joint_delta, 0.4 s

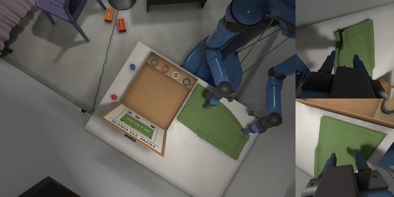R joints -18 -5 131 -12 -108 93, 426 -145 107, 34 -9 -94, -93 -19 -32, 57. L joints -6 5 116 4 -99 55, 521 152 95, 37 -11 -92, 66 -66 35, 57. Torso joints 642. Base. Camera 566 -492 1445, -5 -1 -100, -27 96 0

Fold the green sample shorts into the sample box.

R553605386549468325503 L450516477481449400503 B500500500
